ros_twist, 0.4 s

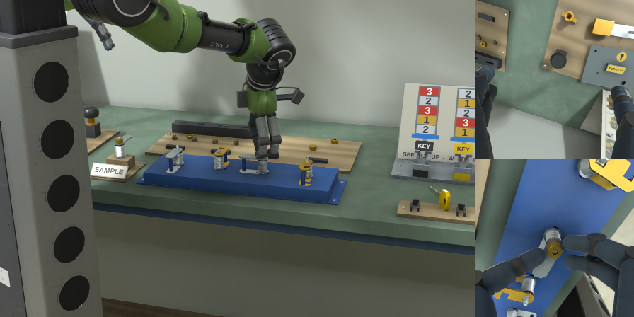R 293 -201 56, -5 -7 -100, -57 -82 9, 18, tips 0 -18 129, 12 17 131, -12 17 130. L 243 297 216, 8 -12 -99, -57 81 -15, 126, tips 0 75 145, 12 -74 147, -12 -74 147. Base. Camera -737 -1037 552, 70 62 -35, 65 -76 -1

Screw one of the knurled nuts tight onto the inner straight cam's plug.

right_twist: {linear: {x: -0.002, y: 0.002, z: 0.000}, angular: {x: 0.01, y: 0.00, z: 2.07}}
right_gripper: {position: 0.018}
right_thumb: {thumb_x: 0.000, thumb_y: 0.000, thumb_z: 0.000}
right_index: {index_x: 0.000, index_y: 0.000, index_z: 0.000}
right_middle: {middle_x: 0.000, middle_y: 0.000, middle_z: 0.000}
left_twist: {linear: {x: 0.000, y: 0.000, z: 0.000}, angular: {x: 0.00, y: 0.00, z: 0.00}}
left_gripper: {position: 0.126}
left_thumb: {thumb_x: 0.000, thumb_y: 0.000, thumb_z: 0.000}
left_index: {index_x: 0.000, index_y: 0.000, index_z: 0.000}
left_middle: {middle_x: 0.000, middle_y: 0.000, middle_z: 0.000}
cmd_vel: {linear: {x: 0.000, y: 0.000}, angular: {z: 0.000}}
